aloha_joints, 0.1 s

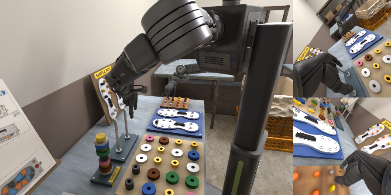R joints 15 43 -38 93 74 -57 -56, 428 -185 71, 0 1 -100, 27 96 0, 14, tips 12 20 105, 13 57 105, 6 36 62, -8 34 55, -18 33 50. L joints 72 114 -105 133 108 -36 -59, 264 341 238, 0 0 -100, -54 84 0, 38, tips 13 -5 104, 12 -73 105, 5 -36 63, -9 -33 55, -18 -33 50. Torso joints 874. Base. Camera -195 779 572, 61 -69 -40, -76 -65 -3
[1.265, 1.982, -1.837, 2.322, 1.890, -0.632, -1.028, 0.47, 0.013, -0.005, 0.104, 0.012, -0.073, 0.105, 0.005, -0.036, 0.063, -0.009, -0.033, 0.055, -0.018, -0.033, 0.050, 0.266, 0.746, -0.655, 1.630, 1.292, -0.998, -0.978, 0.17, 0.012, 0.020, 0.105, 0.013, 0.057, 0.105, 0.006, 0.036, 0.062, -0.008, 0.034, 0.055, -0.018, 0.033, 0.050, 0.874, 0.000, 0.000, 0.000]

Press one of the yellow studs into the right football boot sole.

[1.265, 1.981, -1.837, 2.322, 1.890, -0.632, -1.028, 0.46, 0.012, -0.004, 0.104, 0.012, -0.074, 0.105, 0.005, -0.036, 0.063, -0.009, -0.033, 0.055, -0.018, -0.033, 0.050, 0.274, 0.738, -0.639, 1.493, 1.367, -0.987, -1.130, 0.17, 0.012, 0.021, 0.105, 0.013, 0.057, 0.105, 0.006, 0.036, 0.062, -0.008, 0.034, 0.054, -0.018, 0.033, 0.049, 0.874, 0.000, 0.000, 0.000]
